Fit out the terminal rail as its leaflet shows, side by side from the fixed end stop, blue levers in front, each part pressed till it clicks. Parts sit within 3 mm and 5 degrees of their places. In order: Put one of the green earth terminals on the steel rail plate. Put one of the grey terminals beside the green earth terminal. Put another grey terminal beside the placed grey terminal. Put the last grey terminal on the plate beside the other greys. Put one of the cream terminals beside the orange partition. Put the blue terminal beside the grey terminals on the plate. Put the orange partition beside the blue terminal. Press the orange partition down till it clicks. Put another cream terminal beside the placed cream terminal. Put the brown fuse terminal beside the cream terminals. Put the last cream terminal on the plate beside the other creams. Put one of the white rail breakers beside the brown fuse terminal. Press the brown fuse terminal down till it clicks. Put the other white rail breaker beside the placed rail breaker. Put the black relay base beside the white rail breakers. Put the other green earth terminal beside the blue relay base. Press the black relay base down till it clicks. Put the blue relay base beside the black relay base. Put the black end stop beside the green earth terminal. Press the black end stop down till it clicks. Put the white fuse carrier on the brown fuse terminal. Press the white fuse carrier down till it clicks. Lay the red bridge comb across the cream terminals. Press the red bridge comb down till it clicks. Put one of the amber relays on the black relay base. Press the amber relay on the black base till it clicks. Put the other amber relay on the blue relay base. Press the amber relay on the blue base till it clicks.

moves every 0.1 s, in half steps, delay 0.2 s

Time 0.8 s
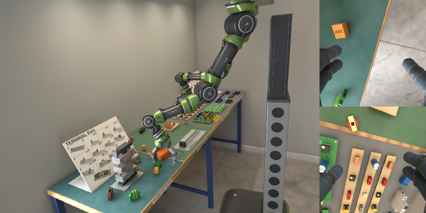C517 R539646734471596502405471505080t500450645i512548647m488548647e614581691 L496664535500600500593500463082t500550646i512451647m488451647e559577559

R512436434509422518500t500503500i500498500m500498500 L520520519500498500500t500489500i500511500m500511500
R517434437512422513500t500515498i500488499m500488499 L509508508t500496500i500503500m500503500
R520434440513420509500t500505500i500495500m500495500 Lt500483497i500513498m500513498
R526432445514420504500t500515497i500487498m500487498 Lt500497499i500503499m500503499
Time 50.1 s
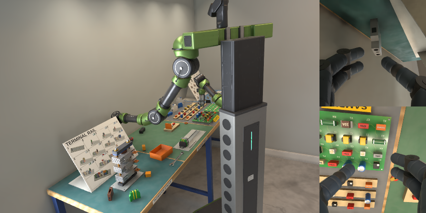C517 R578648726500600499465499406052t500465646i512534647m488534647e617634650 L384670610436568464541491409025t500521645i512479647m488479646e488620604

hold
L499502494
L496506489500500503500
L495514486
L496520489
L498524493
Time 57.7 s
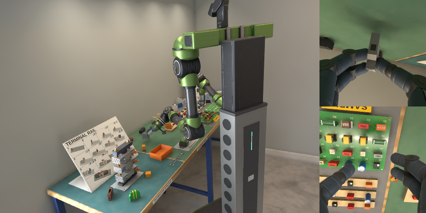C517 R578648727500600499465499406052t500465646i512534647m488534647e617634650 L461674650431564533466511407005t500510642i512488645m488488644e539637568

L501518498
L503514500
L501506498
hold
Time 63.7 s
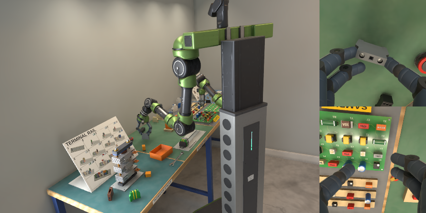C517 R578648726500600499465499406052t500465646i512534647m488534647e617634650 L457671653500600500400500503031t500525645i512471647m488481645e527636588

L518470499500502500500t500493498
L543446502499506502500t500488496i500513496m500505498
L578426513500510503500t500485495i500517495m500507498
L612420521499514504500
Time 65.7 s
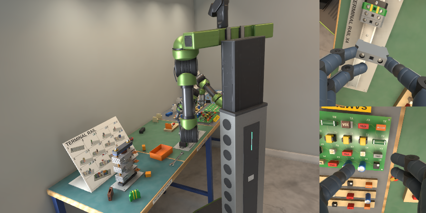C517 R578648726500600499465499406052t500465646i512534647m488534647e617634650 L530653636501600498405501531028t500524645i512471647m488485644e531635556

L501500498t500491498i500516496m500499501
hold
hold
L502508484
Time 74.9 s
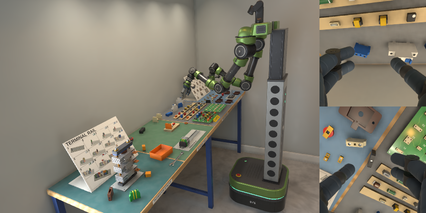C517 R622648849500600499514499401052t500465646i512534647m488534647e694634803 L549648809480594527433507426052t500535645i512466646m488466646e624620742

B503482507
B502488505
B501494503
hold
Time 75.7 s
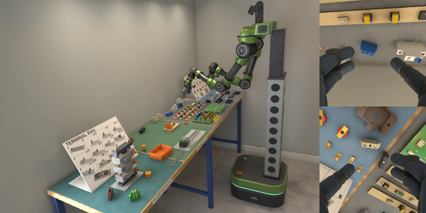C517 R622648856500600499517499402052t500465646i512534647m488534647e695634811 L550648814479594527435507424052t500535645i512466646m488466646e626620749

R502500499 L502500499
R502508499e498510501 L501508497e498508501
R501524497e498526501 L501524497e498526501
R501544497e498544501 L501544497e498542501
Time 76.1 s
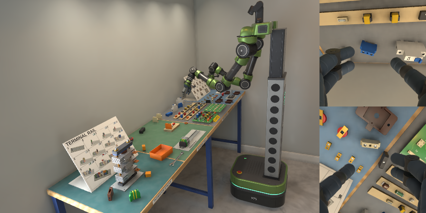C517 R622648856500600499517499402052t500465646i512534647m488534647e695635811 L550648814479594527435507424052t500535645i512466646m488466646e626620749

R501560497e502554499 L502560499e500552500
R502564499e502556499 L502564499e500554500
R502562499e502554499 L502562499e500554500
R502552499e498552501 L501552497e498552501
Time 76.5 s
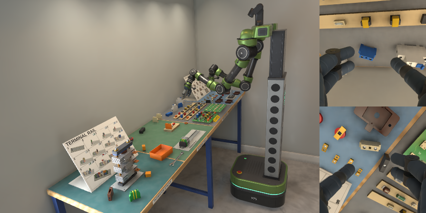C517 R622655856500600499517499402052t500465646i512534647m488534647e695640811 L550654814479594527435507424052t500535645i512466646m488466646e627625749

R501548497e496552502 L501548497e498550501
R501540497e493550503 L501540497e497550503
R501528497e491540504 L502528499e495538504
hold
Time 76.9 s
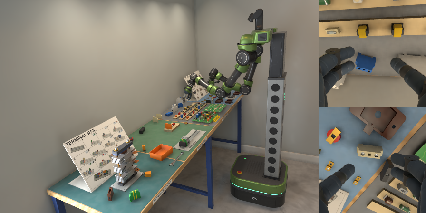C517 R622664856500600499517499401052t500465646i512534647m488534647e696649810 L550664814479594527435507424052t500535645i512466646m488466646e627634748

hold
L501498497
hold
hold
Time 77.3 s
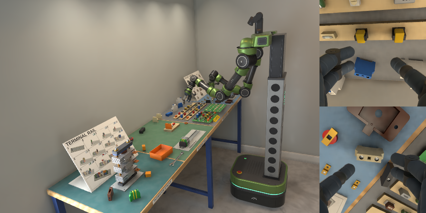C517 R622668856500600499517499402052t500465646i512534647m488534647e695654811 L550668814479594527435507424052t500535645i512466646m488466646e626640749

hold
R511508506
R520518511501502502500
R522526510
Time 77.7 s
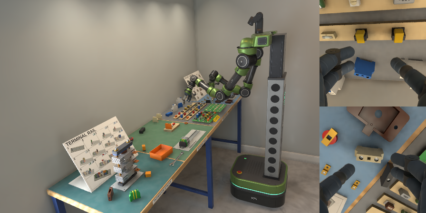C517 R622668856500600499517499402052t500465646i512534647m488534647e695654811 L550668814479594527435507424052t500535645i512466646m488466646e626639749

R513528505t500501500i500499500m500499500
R505528502t500506499i500495499m500495499
R502524499t500504500i500496500m500496500
R500516500t500505500i500495500m500495500
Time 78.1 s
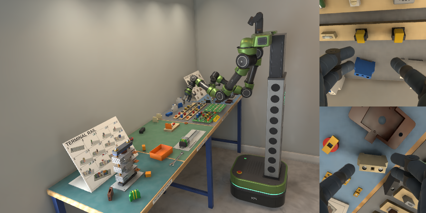C517 R625673858500600500516500401049t500466646i512533647m488533647e699655810 L550668814479594527435507424052t500535645i512466646m488466646e626639749

R501510497t500505500i500495500m500495500
R502504499t500505500i500495500m500495500
R501502502t500505499i500496499m500496499
Rt500516495i500489497m500488497
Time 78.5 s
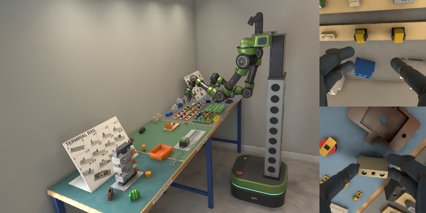C517 R625675858500600500516500401039t500472645i512528647m488528647e700656809 L550668814479594527435507424052t500535645i512466646m488466646e626639749

R500498504t500525490i500482494m500479494
R501492502m500478493
R501484502t500519494i500491498m500477494
R502474499t500511497i500500501m500478494
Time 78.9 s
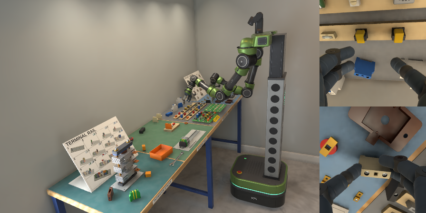C517 R625675859500600500516500401024t500480643i512511642m488531647e700655809 L550668814479594527435507424052t500535645i512466646m488466646e626639749

R502468499t500506499i500505502m500481495
R501474497t500503500i500508503m500484496
Rt500501500i500508503m500486497
Rt500501500i500507502m500489498
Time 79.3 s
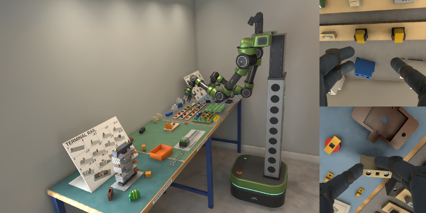C517 R625671859500600500516500401027t500478644i512513643m488531647e698655810 L550668814479594527435507424052t500535645i512466646m488466646e626639749

Rt500501500i500506501m500491498
Ri500504501
Rm500490498
Rt500506499i500499500m500489498
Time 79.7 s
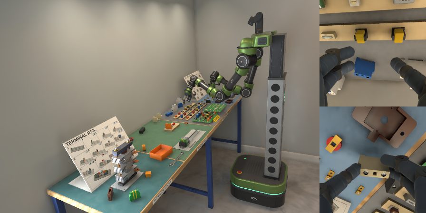C517 R625670859500600500516500401033t500475645i512521645m488529647e698655810 L550668814479594527435507424052t500535645i512466646m488466646e626639749

Rt500507498i500497499m500489497
R501498497t500508498m500489498
Rt500507498i500499500m500491498
hold
R501498497t500505499i500501501m500491498
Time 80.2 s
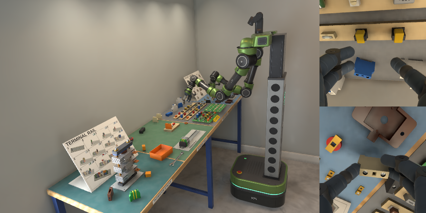C517 R625670859500600500516500401032t500475645i512519645m488528647e698655810 L550668814479594527435507424052t500535645i512466646m488466646e626639749

hold
R501498497t500504499i500501500m500492498
Rt500504499i500501500
R507488497500498500500t500503499 L498496505
R516468496500496500500i500501500 L488494518
R536450494499488498500t500509498i500497499m500488497 L470488538
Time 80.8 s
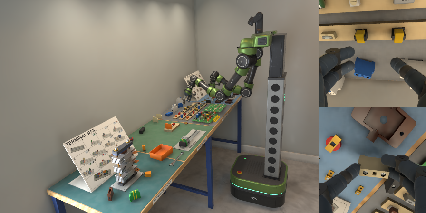C517 R625670858500600500517500401033t500474645i512521646m488528647e698655810 L550668814479594527435507424052t500535645i512466646m488466646e626639749

R560438488499478498500t500516495i500492498m500484496 L452484561
R572442485499472498500t500521492i500488496m500479494 L441484577
R568452487500474500500t500519493i500491497 L438488580
R550470490502482499500t500515495i500496498m500480494 L449498569
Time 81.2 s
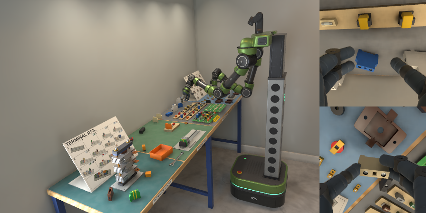C517 R631663857500600499524499403029t500476645i512516644m488529647e699655810 L544666821479594527435507424052t500535645i512466646m488466646e623635753

R527484493t500511497i500501501m500480495 L462508548
Rt500509498i500504501m500481495 L477514529
Rt500508499i500504502m500482496
Rt500507498i500504501m500483495
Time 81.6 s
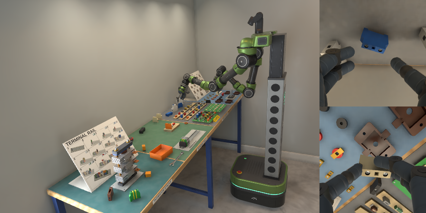C517 R639658856500600500534500406025t500478644i512511643m488530647e704656808 L536666832479594526435507424052t500535645i512466646m488466646e614621764

Rm500484496
Rt500507498i500503501m500485496
Rm500486497
Rt500508498i500501500m500483495 L501502497500502500500
Ri500499500 L502514499
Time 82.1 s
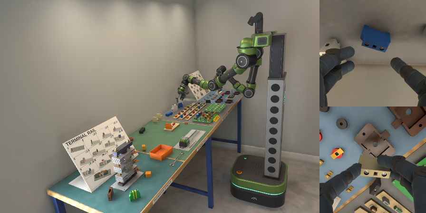C517 R639658856501600500534500406029t500476645i512516644m488529647e704656808 L535667833479594527435507424052t500535645i512466646m488466646e613619765

Rt500509498 L500530500t500497500i500503500m500503500
L500538500t500493499i500505499m500505499
L502536499t500497500i500503500m500503500
Rm500486497 L502526499t500496500i500504500m500504500
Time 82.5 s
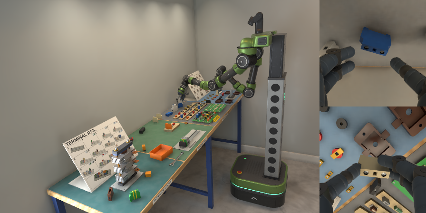C517 R639658856501600500534500406029t500476645i512515644m488528647e704656808 L535671833479594527434507425049t500534645i512467646m488467646e613619765

L501516497t500496501i500504501m500504501
Rt500508498i500501500
Rt500507498i500502500m500486497 L500500496t500496500i500504500m500504500
Rm500487497 L500500494t500493498i500506499m500505499
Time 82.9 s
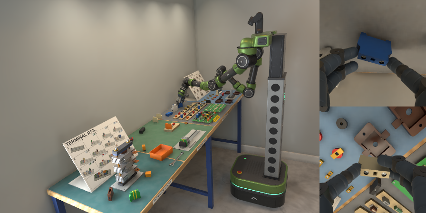C517 R639658856501600500534500406029t500476645i512515644m488529647e704656808 L535675834479594527434507425039t500528645i512472647m488472646e613619765

Rt500506499 L499498492t500480493i500516495m500514496
Rt500507498m500485496 L498492494t500473488i500523492m500520493
Rt500508498i500499500m500484496 L498484496t500479492i500522493m500513496
Rt500509497 L501474497t500485495i500523494m500505499
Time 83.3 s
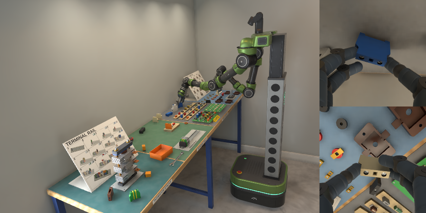C517 R639658856501600500534500406030t500476646i512517644m488529647e704656808 L534675833479594527434507425029t500522644i512470647m488482644e613619765

L501468497t500492498i500521495m500497502
Rm500485496 L503474497t500495500i500519496m500494503
L501484497t500497500i500516497m500493503
Lt500497500i500514497m500493502
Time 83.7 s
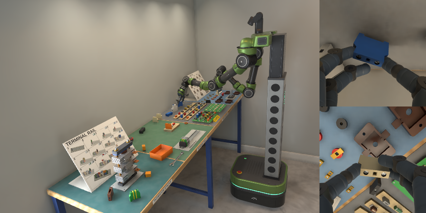C517 R639658856501600500534500406029t500476645i512516644m488528647e704656808 L534671833479594527434507425026t500521644i512469647m488488643e613619765

Lt500498500i500511498m500494502
Rt500509498m500484496 Lt500499500i500509498m500494501
Li500508499m500495501
Lt500499500i500507499
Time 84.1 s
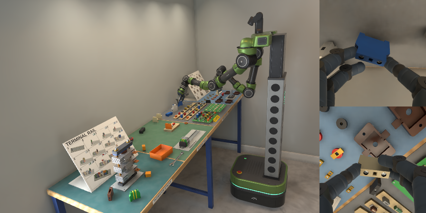C517 R639658856501600500534500406029t500476645i512516644m488529647e704656808 L534670833479594527434507425031t500524645i512471647m488481645e613619765

Lt500498499
L501496497t500496499i500509498m500501500
Lt500494499
Rt500508498m500485496 Lt500492498i500510497m500502499
hold
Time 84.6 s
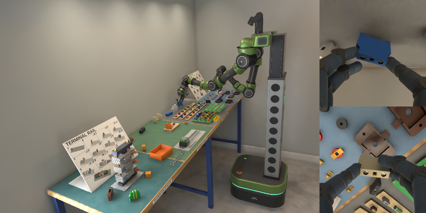C517 R639658856501600500534500406029t500476645i512516644m488528647e704656808 L534670833479594527434507425034t500526646i512472647m488478646e613619765

Lt500494498i500508498m500501500
hold
Li500510498
L505486496500502500500
L510466492
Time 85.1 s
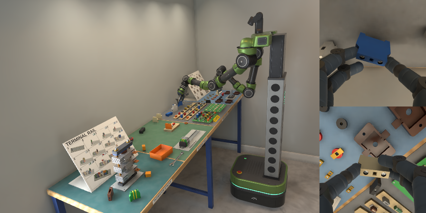C517 R639658856501600500534500406029t500476645i512516644m488528647e704656808 L534670833479594527434507425032t500525645i512472647m488479646e613619765

L530444483501510497500t500489497i500514496m500504498
L563426474502518495500t500483494i500519494m500509497
L595430463501530491500t500482494i500520494m500509497
L620444454502540488500i500521494
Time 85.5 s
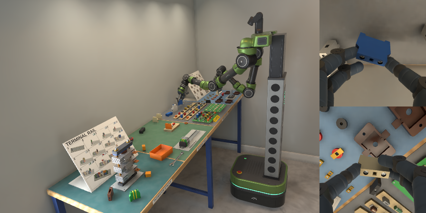C517 R639658856501600500534500406029t500476645i512516644m488528647e704656808 L537664832480594528432507427030t500524645i512472647m488482645e615623762

L632464447502548488500t500486496m500502500
L637480443502552490500t500488496i500519495m500499500
L636490437503554492500t500490497m500498501
L634496431502554495500t500491498i500517496m500497501
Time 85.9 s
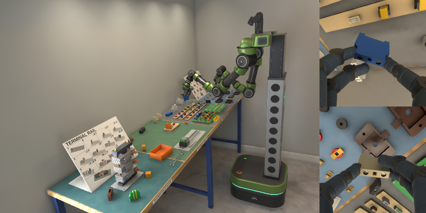C517 R639658856501600500534500406029t500476645i512516644m488528647e704656808 L553656826491594531420512441025t500522644i512470647m488489643e623633756

L629498425500556496500
L627500421501556497500t500491498i500518496m500498501
L625502415500556500500t500492498i500517496
L622502412502554504500i500515497m500498501
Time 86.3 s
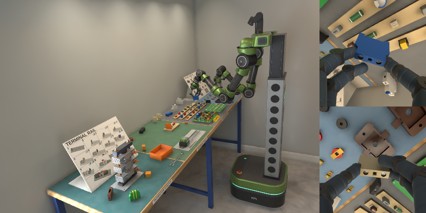C517 R639658856501600500534500406029t500476645i512516644m488528647e704656808 L576655815503594534406515468027t500523645i512470647m488486644e634645743

L619502407502554506500t500493498
L616502404502552506500i500514496m500498500
L612506404502550506500t500494498m500498500
L600508406500544506500t500495499i500513497
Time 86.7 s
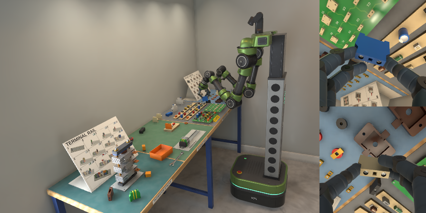C517 R639658856501600500534500406029t500476645i512516644m488528647e704656808 L599655799513594532401513502029t500523645i512470647m488484645e649655724

L582514420500536506500t500492498i500515496
L559518439502524504500t500488496i500517495m500502499
L538518460501514502500i500518495m500503499
L519512479m500503499
